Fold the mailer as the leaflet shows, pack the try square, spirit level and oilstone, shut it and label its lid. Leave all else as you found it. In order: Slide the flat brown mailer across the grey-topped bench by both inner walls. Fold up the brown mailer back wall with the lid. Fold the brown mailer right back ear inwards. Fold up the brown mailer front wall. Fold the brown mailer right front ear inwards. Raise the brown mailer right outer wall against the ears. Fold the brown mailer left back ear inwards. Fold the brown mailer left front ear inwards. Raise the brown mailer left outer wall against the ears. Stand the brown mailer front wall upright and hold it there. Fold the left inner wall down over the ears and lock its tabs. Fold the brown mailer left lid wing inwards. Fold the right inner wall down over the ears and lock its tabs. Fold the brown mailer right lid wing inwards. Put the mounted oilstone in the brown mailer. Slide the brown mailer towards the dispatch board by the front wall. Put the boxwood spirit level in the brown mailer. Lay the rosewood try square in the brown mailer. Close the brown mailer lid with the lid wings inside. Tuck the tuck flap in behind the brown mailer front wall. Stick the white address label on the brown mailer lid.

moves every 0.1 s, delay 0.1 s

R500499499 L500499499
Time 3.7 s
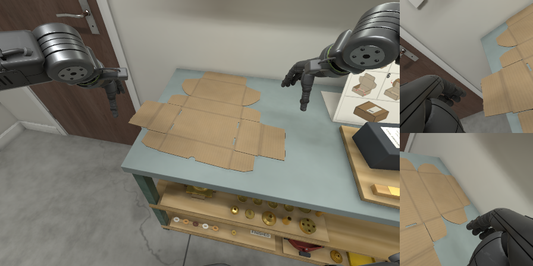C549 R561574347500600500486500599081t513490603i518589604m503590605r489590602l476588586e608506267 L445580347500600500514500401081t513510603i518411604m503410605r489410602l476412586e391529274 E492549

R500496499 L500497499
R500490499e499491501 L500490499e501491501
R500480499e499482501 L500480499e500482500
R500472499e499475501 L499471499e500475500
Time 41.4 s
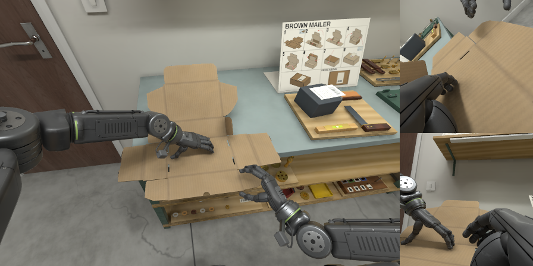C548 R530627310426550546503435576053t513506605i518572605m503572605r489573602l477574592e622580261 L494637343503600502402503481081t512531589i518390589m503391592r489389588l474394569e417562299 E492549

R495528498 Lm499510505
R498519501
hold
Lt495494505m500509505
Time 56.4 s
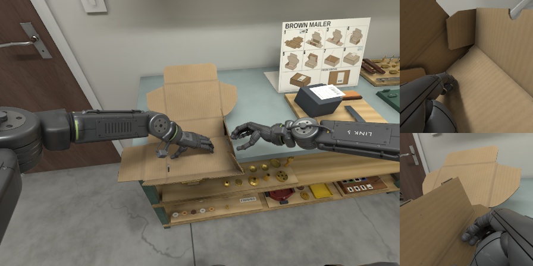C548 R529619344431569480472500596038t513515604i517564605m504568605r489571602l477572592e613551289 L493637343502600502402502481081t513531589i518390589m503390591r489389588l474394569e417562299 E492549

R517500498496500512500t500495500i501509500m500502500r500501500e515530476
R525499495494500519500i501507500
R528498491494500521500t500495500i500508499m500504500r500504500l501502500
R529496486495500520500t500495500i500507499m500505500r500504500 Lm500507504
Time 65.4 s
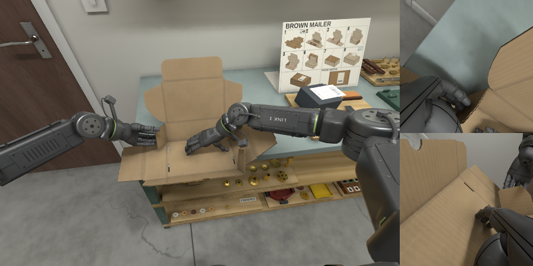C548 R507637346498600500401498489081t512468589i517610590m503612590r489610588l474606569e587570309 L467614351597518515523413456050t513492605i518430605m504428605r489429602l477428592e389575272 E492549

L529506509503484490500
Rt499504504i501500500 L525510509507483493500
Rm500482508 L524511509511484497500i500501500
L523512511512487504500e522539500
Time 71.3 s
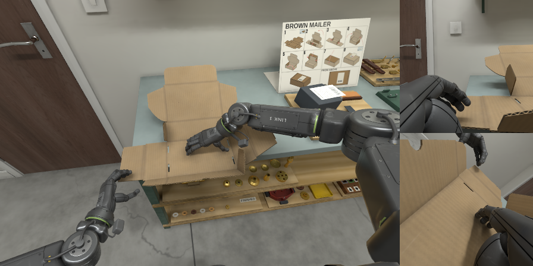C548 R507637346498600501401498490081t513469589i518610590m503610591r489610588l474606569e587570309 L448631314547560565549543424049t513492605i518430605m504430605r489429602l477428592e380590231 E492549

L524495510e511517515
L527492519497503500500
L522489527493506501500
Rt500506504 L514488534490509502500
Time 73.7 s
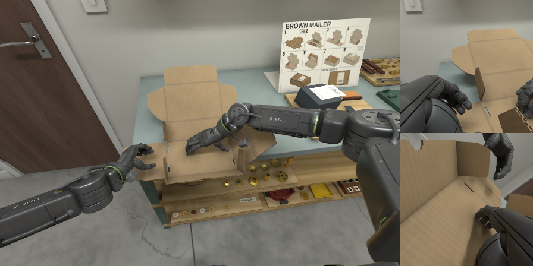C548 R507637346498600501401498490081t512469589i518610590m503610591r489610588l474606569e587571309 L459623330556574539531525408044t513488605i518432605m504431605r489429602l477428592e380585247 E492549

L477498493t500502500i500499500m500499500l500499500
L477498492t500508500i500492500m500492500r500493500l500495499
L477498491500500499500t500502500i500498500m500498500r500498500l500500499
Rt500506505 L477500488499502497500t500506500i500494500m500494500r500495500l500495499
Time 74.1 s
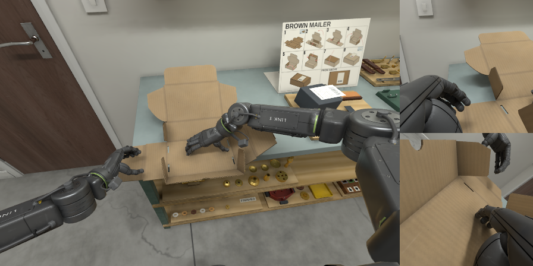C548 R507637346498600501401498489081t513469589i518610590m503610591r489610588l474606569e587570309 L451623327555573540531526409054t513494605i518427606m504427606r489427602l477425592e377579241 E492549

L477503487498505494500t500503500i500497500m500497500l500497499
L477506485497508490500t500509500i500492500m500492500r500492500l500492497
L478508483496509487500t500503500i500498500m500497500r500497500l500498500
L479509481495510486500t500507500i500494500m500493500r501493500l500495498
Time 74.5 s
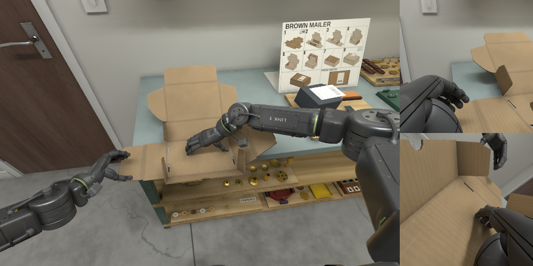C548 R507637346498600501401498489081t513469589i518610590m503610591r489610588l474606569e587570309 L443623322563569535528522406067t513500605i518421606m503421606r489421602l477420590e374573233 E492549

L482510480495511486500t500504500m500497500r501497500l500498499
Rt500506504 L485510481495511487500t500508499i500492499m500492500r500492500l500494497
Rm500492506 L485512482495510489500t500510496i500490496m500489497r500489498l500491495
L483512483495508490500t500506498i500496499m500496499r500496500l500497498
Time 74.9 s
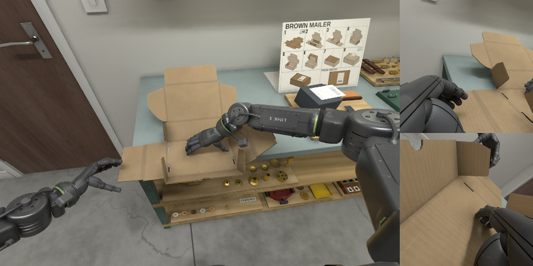C548 R507637346498600500401498489081t513469589i518610590m503610591r489610588l474606569e587571309 L437626314578558521517512402081t512510603i518411604m503412605r489411602l477413586e374574224 E492549

L481512482495508489500t500504498i500496498m500495498r500495498l500497498
L480511480496509487500t500501500i500498499m500498500r500499499
L481512480496511486500t500506497i500490495m500492497r500492496l500493495
L482514481496511486500t500502499i500497499m500499500r500499500l500499499
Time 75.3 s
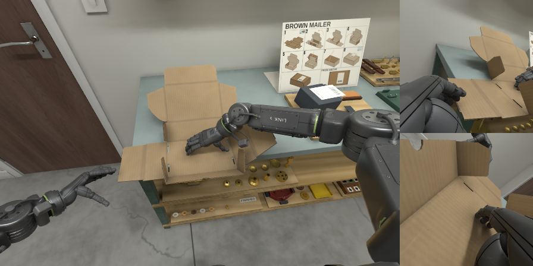C548 R507637346497600500401497490081t513469588i518610590m503610591r489610588l474606569e587571309 L432630308586549511509505401081t512513602i518411604m503408604r490408601l477410585e378582215 E492549

L486521485496509489500t500506497i500492495m500496497r500495498l500495496
Rt501507505 L491528488497506492500t498508495i500490493m500492494r500492495l499493494
L496532493t499510493i500488492m500490493r500490493l499492493
Rt501507506 L500531497i500490493m500492495l499493494
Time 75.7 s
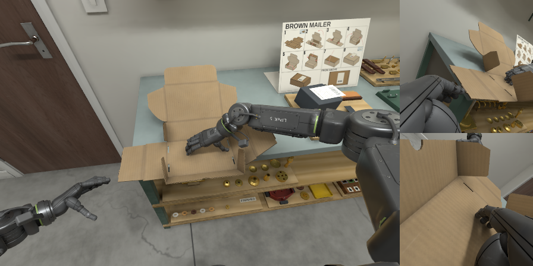C548 R507637346497600501401497490081t513469588i518610590m503610591r489610588l474606569e587571309 L427637303592538500500501400081t512521598i517403600m503400599r489400596l476403579e382589214 E492549

Rt501506506m499492505 L502522500t501504497i500493494m500496497r500496497
L502512500500500500500i501494495
Li501495495
Rm499493505 Li500496496
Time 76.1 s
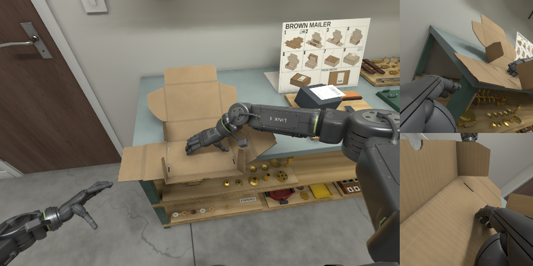C548 R507637346498600501401498489081t513469589i518610590m503610591r489610588l474606569e587571309 L428644302593537499499501400081t512527594i518396597m503394595r489394592l475398574e384593215 E492549

Li500497496
hold
hold
L513499502i500501500
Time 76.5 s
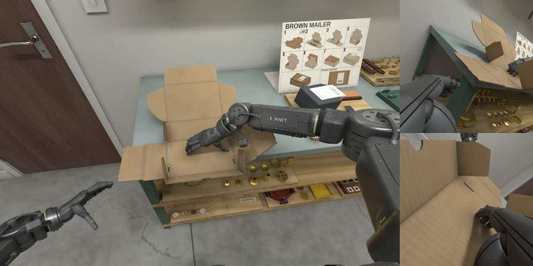C548 R507637346498600501401498489081t513469589i518610590m503611591r489610588l474606569e587571309 L427644302593537500499501400081t512527594i518394593m503394595r489394592l475398574e384593215 E492549

L525497504499501500500
L533492505
L531486505t500498501i500503502m500502502r500502501l501502502
Rm500493504 L522473505t500495503i500504502m500501501
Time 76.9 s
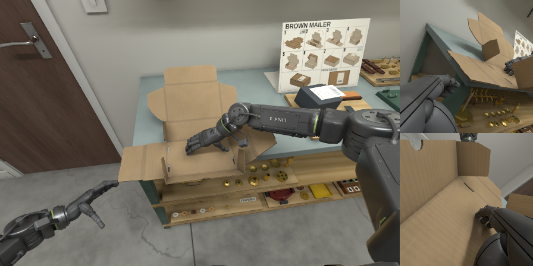C548 R507637346498600501401498489081t513469589i518610590m503611591r489610588l474606569e587571309 L435642303593537499498500400081t512527594i518395594m503394595r489394592l475398574e383593217 E492549

L513461506t500498501i500503502m500502501r500503502l500501501e487478502
Rt501507505 L509456508t500497502i500505503m500505503r500505504l501504504e484473505
L509458510t500496503m500505504e484471511
L511464512t500495504i500504503r500505503l500504504e486473516
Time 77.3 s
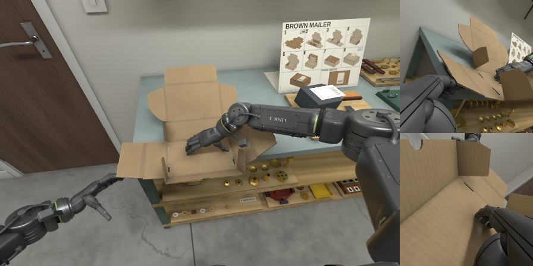C548 R507637346498600501401498489081t513469589i518610590m503610590r489610588l474606569e587571309 L440630305593538499499500400081t512523596i517400597m503398598r489398595l476401577e379585219 E492549

L513469514t500496503i501505504m500506504r500506503l500505504e489477518
Rm500493505 L516475515500500499500t500492504r500506503l500505504e493486519
Rt500507505 L518481516500500498500t500491504i501504503m500507504r500507504l500506504e497495520
L520486516500500497500t500491504i501506503m500505503r500504502l500504503e499500520
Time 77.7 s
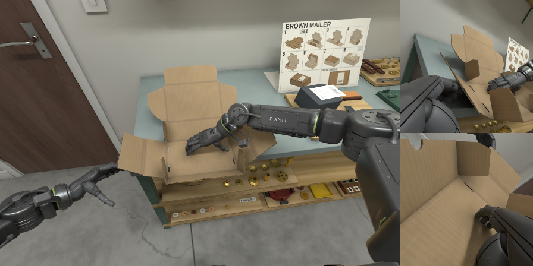C548 R507637346498600501401498489081t513469588i518610590m503610590r489610588l474606569e587571309 L445620310593537498499500400081t512516601i517406602m503405602r490405599l476408583e376579225 E492549

Rm499494506 L521489517i501506503m500507503r500505502l500505503e501503522
Rt500507506 L522493519t500496501i501506502r500504501e502503526
L523496522t500494501i501506501m500507500r500506501l500505503e503503530
L524499524500500501500t500492501i501506501m500510500r500507501l500506503
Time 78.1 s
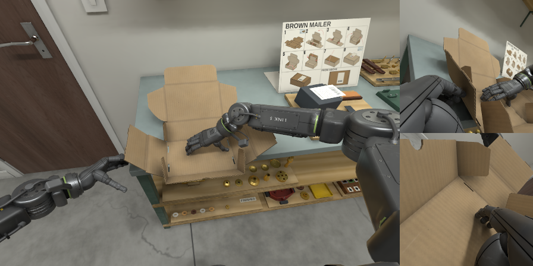C548 R507637346497600501401498490081t512469589i518610590m503611591r489610588l474606569e587571309 L452616316594535499499500400081t512508604i517414605m503412606r490411602l477413586e376580233 E492549

L524501525500500503500i500506500m500506500r500508500
L524502526500500506500t500495500i500505500m500505500r500505500l500504502
L524502527500500510500t500494500i500506500m500507500r500506500l500502501
Rt501506505 L523503528500500514500t500497500i501504500m500505500r500505500l500506503
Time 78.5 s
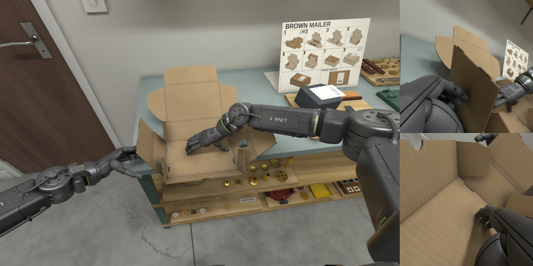C548 R507637346497600501401497490081t512469589i518610590m503611591r489610588l474606569e587571309 L460617324592538498499499400065t512499605i517422605m503420605r490420602l476419589e377577247 E492549

Rm500493504 L522504528501500517500t500497500i501504500m500505500r500505500l500509502
L521505524501500520500t500497500i500504500m500505500r500505500
L520504519501500523500i500503500m500505500r500505500
Rm499494505 L520503514500500525500t500497500r500504500e535430558
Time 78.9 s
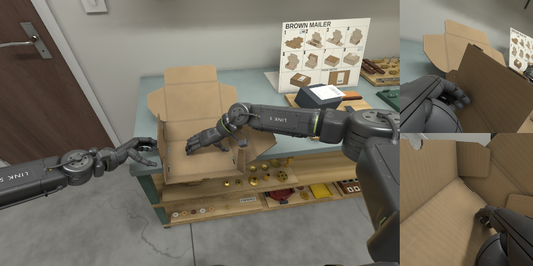C548 R507637346498600501401498490081t513469589i518610590m504610591r489610588l474606569e587571309 L468618333584554499499500400054t512495605i517429605m503428605r490426602l477428592e383559269 E492549

Rm499494505 L517503510500500523500t500497500
L505502503500500510500i500501500m500501500
Re497503501 L492501497499500495500i500497500m500499500r500499500l500499500e486521483
L482500491499501483500m500499500r500499500
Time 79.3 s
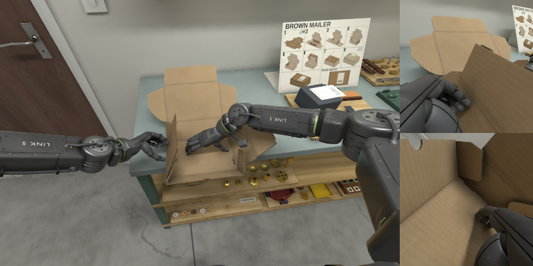C549 R507638346498600500401498489081t513469589i518610590m504611591r489610588l474606569e586571309 L471620336571570499499500400049t512492605i517432605m503430605r490429602l477428591e388549277 E492549

L477498487499501478500t500503500i501494500m500497500r500497500l500496500
L475497481500500478500t500504500i501493500m500496500r500496500
L474497477500500480500r500497500l501500500
Rt500507506 L470498475500499483500t500506500i501492500m500494500r500494500l500496498
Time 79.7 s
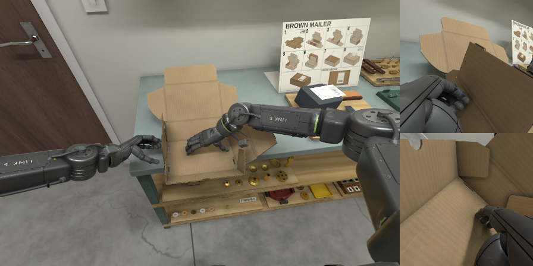C549 R507637346498600500401498489081t513469589i518610590m503611591r489610588l474606569e587570309 L465618331586551498498499400057t512495605i518424605m503427605r490426602l476424591e379567259 E492549

L465499477500500486500t500504500i500495500m500496500r500497500l500496499
L457500482500500491500t500508500i500494500m500492500r500493500l500494498e490509457
L451501488t500504500i500499500m500496500r500496500l501498499e491496467
L453502492t501506500i500497500m500494500r500493500l500495498e493490477
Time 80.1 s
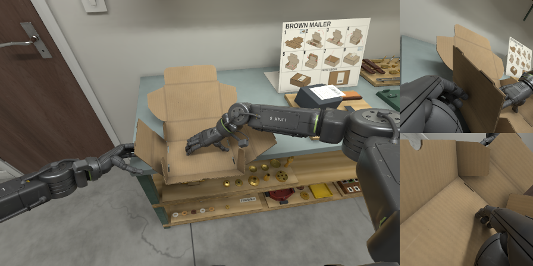C548 R507637346498600501401498490081t512469589i518610590m503611591r489610588l474606569e587570309 L453617324592538499499499400072t512502605i518416605m503419605r490420602l477420590e375573243 E492549

L461502495
L476501497i500499500r500497500
Lt500501500
hold
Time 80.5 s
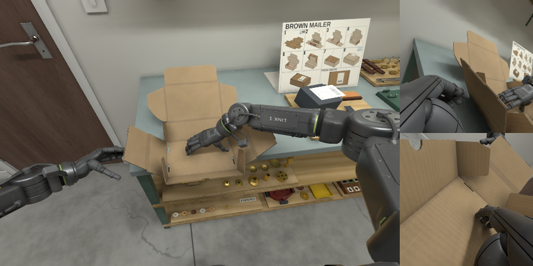C548 R507638346498600501401498490081t513469589i518610590m503611591r489610588l474606569e587570309 L441618322593538498499500400079t513506605i518415605m503415605r490414602l476416588e374571239 E492549

L499500500
L500500500
hold
R501504499t500505504m500498502r501497503l501497504 L501501507499500499500t500503499i500497499m500497500r500497500l500497499
R501494499t500510507i499495503m500496502 L501502519497501499500
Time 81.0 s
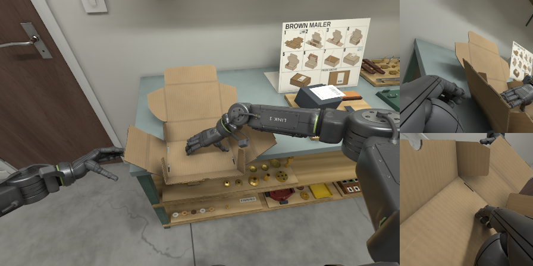C548 R507637346498600500401498490081t512469589i518610590m503611591r489609590l475604571e587570309 L440618323593537498499499400081t513508604i518414605m503414605r490413602l477414587e374571239 E492549

R500483499t500519511i499489506m500493503r500495504l501496505 L502504533496501498500t500505498i500495498m500495499r500495499l500496498
R500473498t501527514i499485508m500491504 L503505541494501498500t500504498i500495498m500495498r500495499
R500469495500501500500t501525511i500488506m500493503r500497502 L504504544494501497500t500502499i500497499m500497499r500497499
R501469493499503501500t501520507i500491504m500495503r500498502l501498502 L504504545493502497500t500506497i500494497m500494497r500495497l500496497
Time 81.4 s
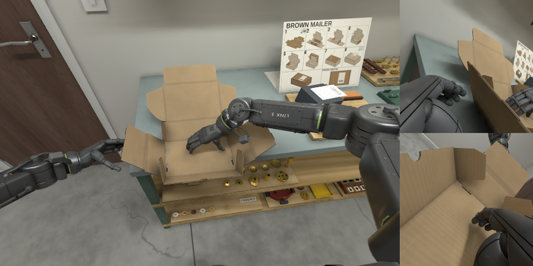C549 R507629344499600500400499490081t513496604i517594598m503601595r489605593l475601575e589566308 L441620336594534494496492400081t513512602i518409603m503409604r489408601l476411585e377574249 E492549

R500473491499507503500t500479490i501508498m500503501r500497502l501498502 L504505546493502497500t500507497i500494497m500494497r500494496l500494495
R500478490498513505500t499479492i501506500m500499504r500494504l501495504 L503506547493501498500t499508496i500493496m500492496r500493495l500493494
R500482489498518507500t500487496i500499503m500493507r500494504l500495505 L503505547493501498500t500503498i500497498m500497498r500497498l500496497
R501484487497521507500t500504503i500496503m500490507r500495503l500496504 L503505547493501498500t499506496i500494495m500493495r500494496l499494495
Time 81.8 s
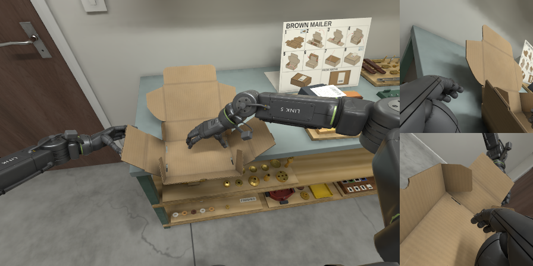C549 R507622342495600499400495503081t513480598i518599599m503600599r490600597l476596579e594562306 L442621350595530489494485401081t512519599i518402599m503401600r489401597l476404580e385577265 E492549

R500485486497521508500t500509505i500494503m500489506r500495503l500496504 L504505542494501498500t499504498i500496497m500496497l500496497
R499485484498521508500i500495503m500494503r500495503l500496503e513472493 L503504536495501498500t499506495i500494495m500494495r500494496l499495495
R498488486498517507500m500496502r500495503l500495503e504456498 L502503525m500496497r500496497
R499492490i500495503r500495503l500495503e492448505 L501501514498500499500t501503497
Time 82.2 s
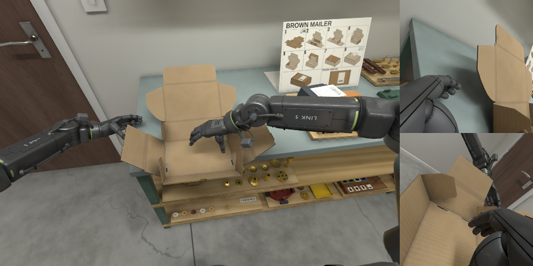C549 R506617337486599499405486527081t513489603i518592603m503590605r490594600l476591583e599553303 L442623363595526485491479403081t512526594i518396595m503395595r489395593l476399575e396579278 E492549

Rt500505501i500498500e485451507 L500500504499499500500m500499500
R501498498t500501500i500498501r500498501l500499501e479456508
Rt500499500e479464507 L500500499
Re481472505
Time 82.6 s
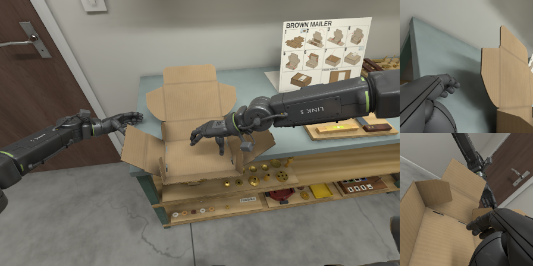C549 R506616336484599498406485530081t513491603i518589604m503589605r490590602l476588585e593537305 L443623365595526486492478403081t512527593i518395594m503394595r489394592l475399575e398579279 E492549

Rl500499501e484480504
Re487486503
Re489489503
R500500499500501500500
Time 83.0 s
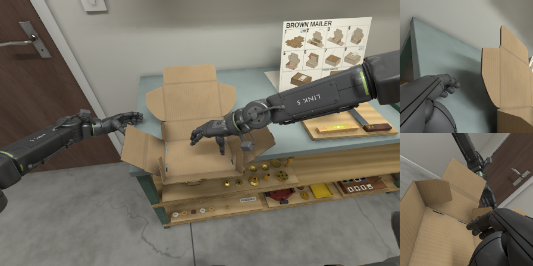C549 R506616336484599498406485530081t513489603i518589604m503589605r490590602l476588586e588531306 L443623365595526486492478403081t512527593i518395594m503394595r489394592l475399575e398579279 E492549

Re493494502
R500498498500503501500t500503501i500497501m500497500r500497500l500498501
R500493493499508504500t500506502m500498500
R499489488498514506500t500499500i500499500m500500499r500497500e506492494
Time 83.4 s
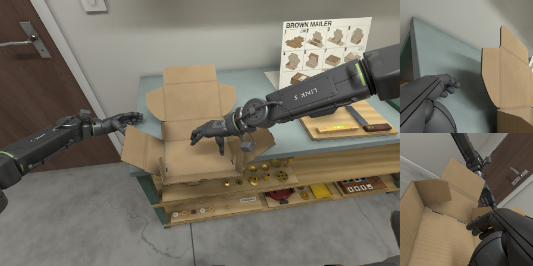C549 R506616335483598499407484533081t513492604i517587605m503587605r490588602l477586587e587528306 L443623365595526486492478403081t512527593i518395594m503394595r489394592l475399575e398579279 E492549

R500487484498519507500t500503501i500496501m500496500r500496500e510496492
R501489483497521506500t500507502m500498500r500495500l500497502e513501492 L501499498
R501491482497522507500t500499500i500499500r500499500l500498501e516506492
R499494481497521507500t500503500i500496500m500495500r500496500l500500501e518514494
